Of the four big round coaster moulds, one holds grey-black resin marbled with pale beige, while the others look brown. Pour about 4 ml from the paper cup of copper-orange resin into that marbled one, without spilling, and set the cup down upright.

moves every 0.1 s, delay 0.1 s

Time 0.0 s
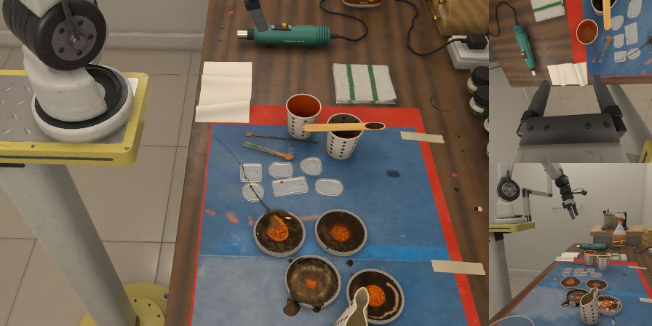C551 R510612424530594517494520402068

hold
R501503499499500500500
R502508499497500499500
R503516497494500498500
R504523495491500497500
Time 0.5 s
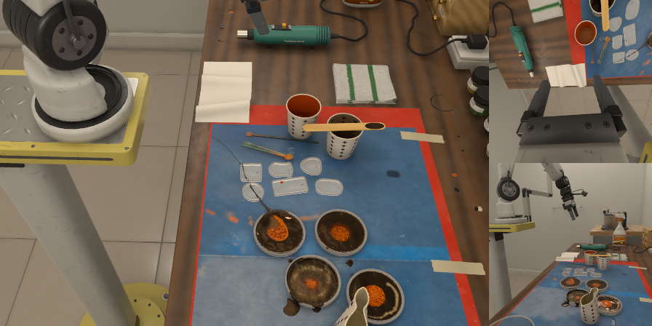C551 R511616424532594513494516401068

R506527494490501497500
R506527495490500496500
R506525495490499495500
R506524495491499494500
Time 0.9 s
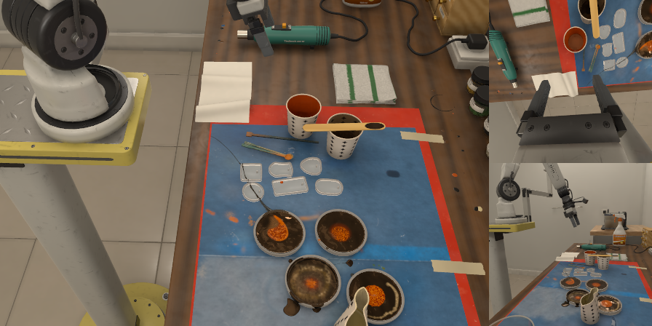C551 R513627421537593499495501400068

R506524495492499493500
R507525495492498492500
R507524496493497491500
R507523496495496490500
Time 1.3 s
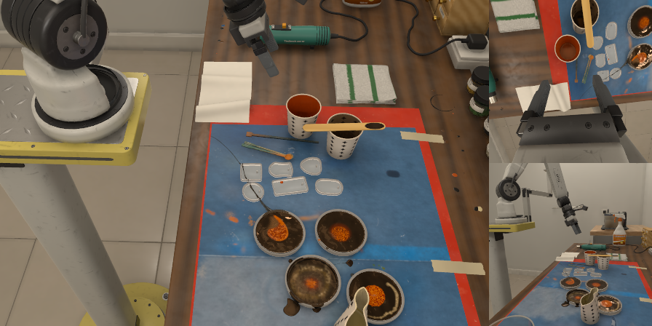C551 R516638419547587490497490401068

R507523497498495489500
R507523498501495489500
R506523498503495490500
R506522499506495491500
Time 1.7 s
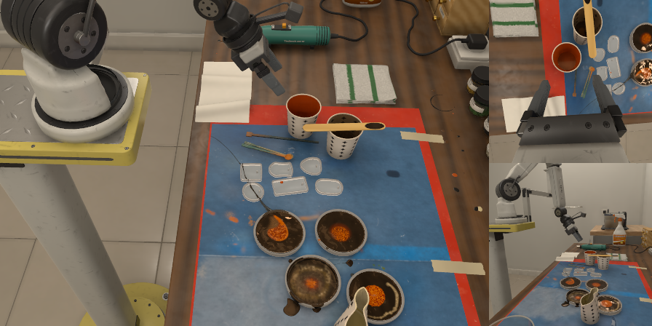C551 R519647418561579493503490401068

R505520500508496493500
R503514500508498496500
R502508500506499498500
hold
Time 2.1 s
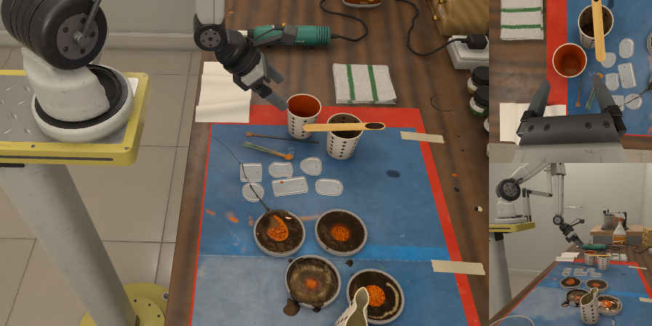C551 R520654418567575504506500400068

hold
R500501500
R501505501
R504510501
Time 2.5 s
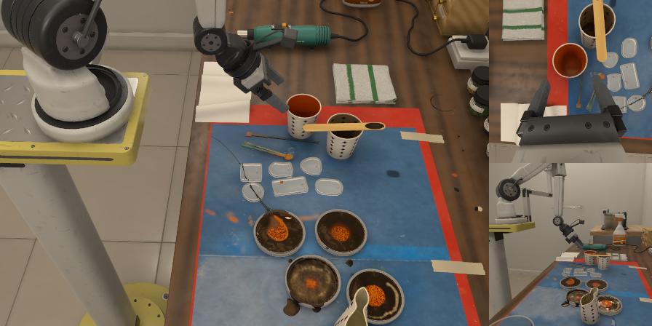C551 R520655418567574504506500400068

R509519501
R514527501
R517528501
R518524501
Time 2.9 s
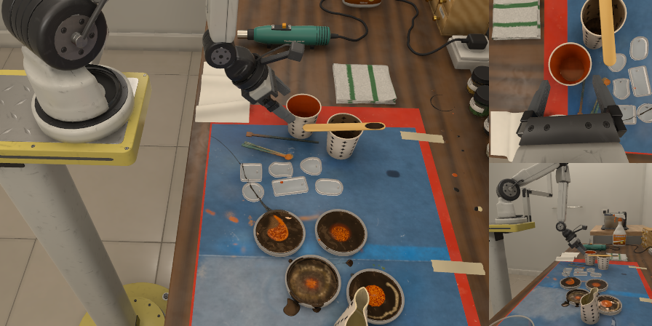C551 R526665419567574504506500400068

R517519501
R515515501
R510510501
R506506500
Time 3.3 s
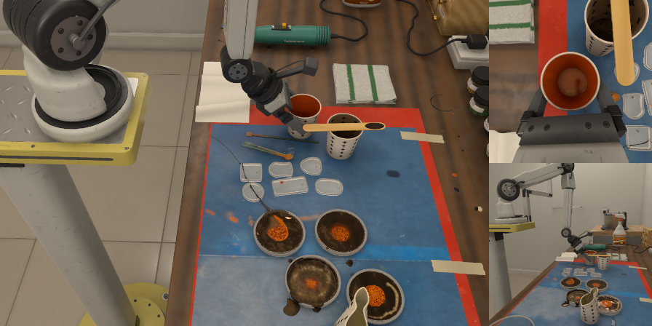C551 R532671419567575504507500400068

R503502500
hold
R500500500
R500500500500500500497
hold
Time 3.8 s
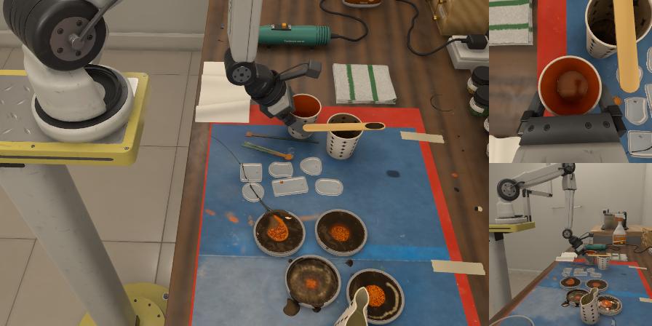C551 R533672419567574504506500400068

R500500500500500500497
hold
hold
hold
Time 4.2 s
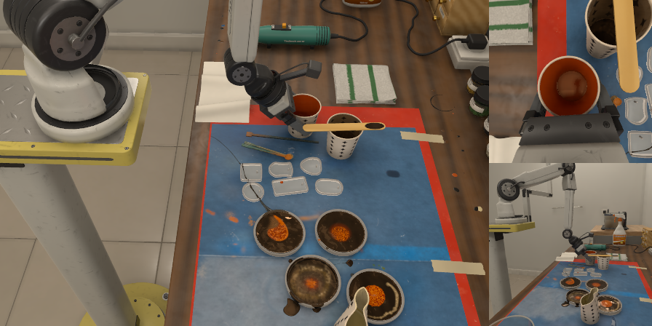C551 R533672419567575504506500400063

R500500500500500500497
R500500500500500500496
R500500500500500500509
R500500500500500500497
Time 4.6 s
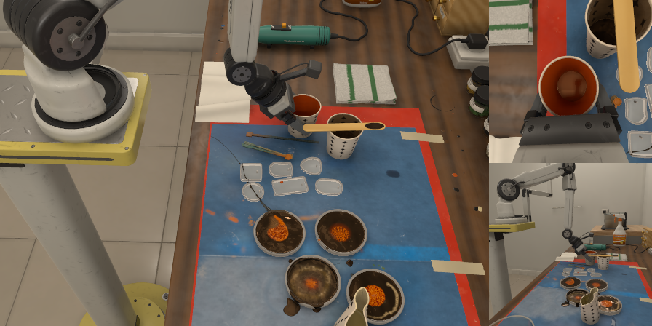C551 R533672419567574504506500400061

hold
hold
R500500500500500500496
R500500500500500500509
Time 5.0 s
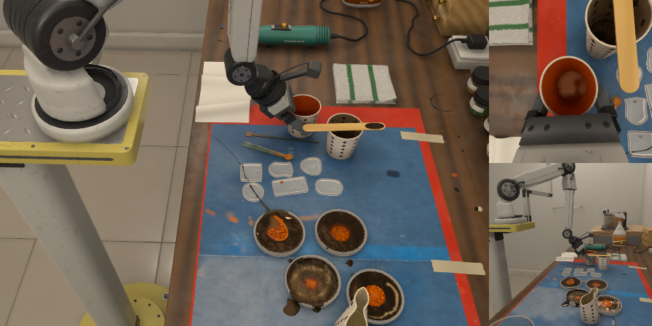C551 R533672419567574504506500400058

R500500500500500500497
hold
hold
R500496500500500500496
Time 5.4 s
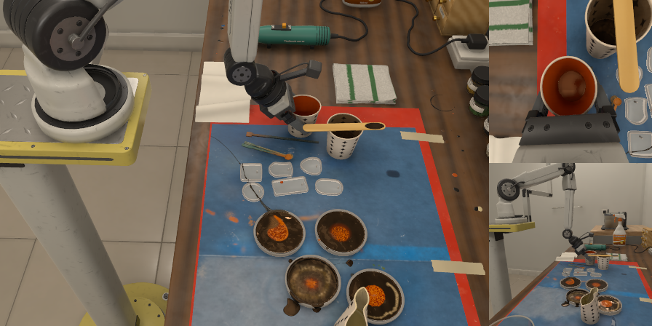C551 R533672419567574504506500400057

R500491500500500500509
R500482500500500500497
R500474499500500500509
R500464495
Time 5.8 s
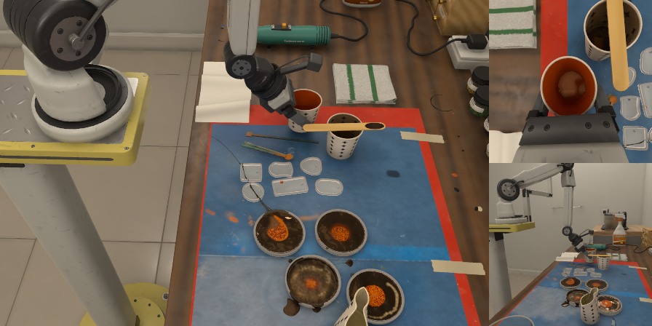C551 R533665419567575504507500400057

R499458490500501500500
R498461477500504500500
R498469464500507500500
R497481454499508501500
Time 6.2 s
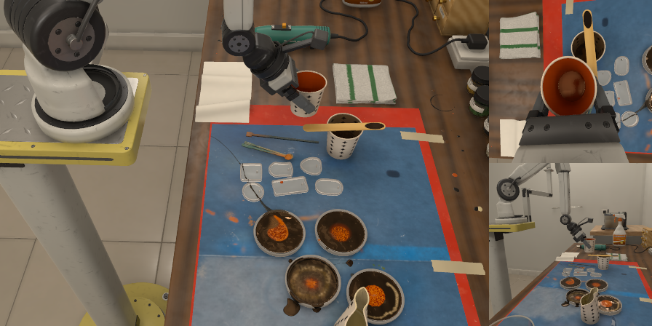C551 R532649410567575501501500400057

R496492449497510502500
R495500447494512504500
R494503448492513507500
R493505452490512509500
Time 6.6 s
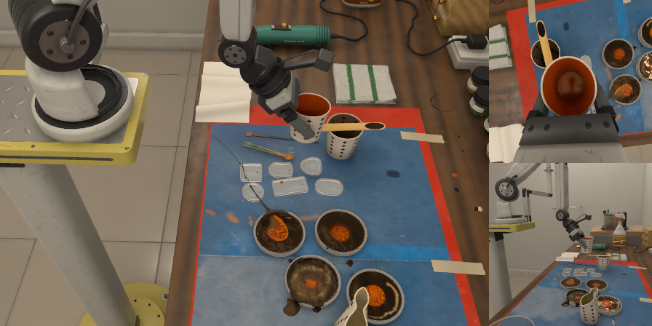C551 R530647388561578485485493401057

R492507456490511510500
R492507460490510511500
R493506463490510512500
R493506464490510513500
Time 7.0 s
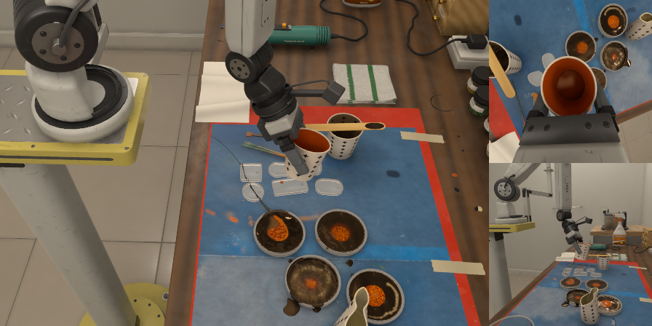C551 R527650370544583465473475407057

R492507465491509513500
R492507465491509514500
R492507464491509514500
R492508463492509514500
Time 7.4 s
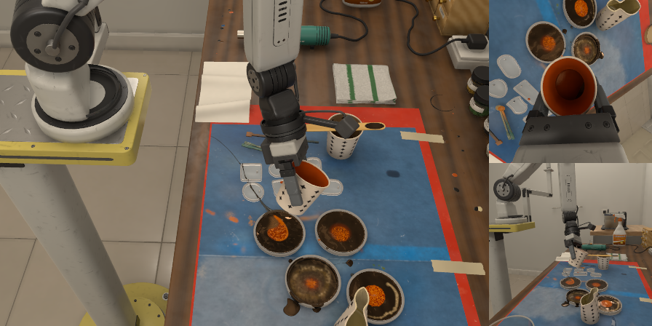C551 R524653355521584449467457416057

R491509461493508514500
R492511457493507514500
R492513455494507513500
R494514461496505510500
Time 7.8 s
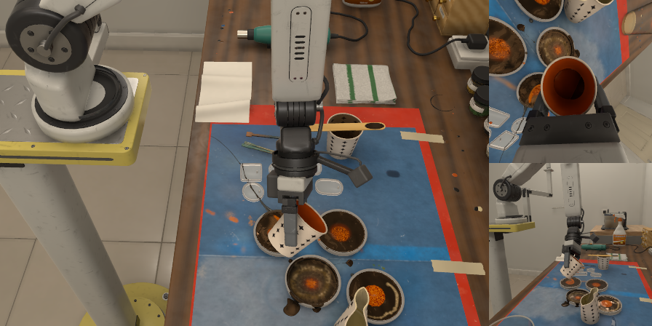C551 R520658337498580440468443424057

R496513469497503506500
R498511480
R499508490
R499504497
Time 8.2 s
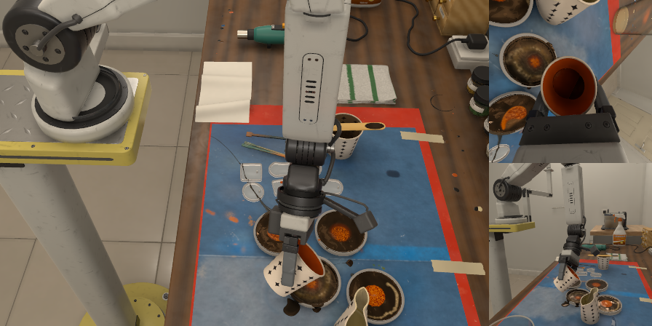C551 R519663327492578438469439427057

R500502499
hold
hold
R500500500499500504500
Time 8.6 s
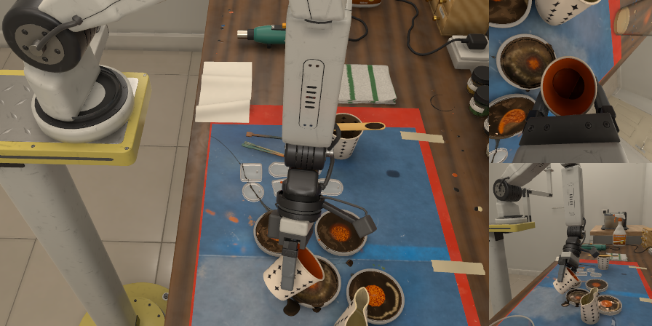C551 R519663327492578438469439427057

R500500500497500508500
R500501500495500512500
R500502501494500516500
R500502501493500517500
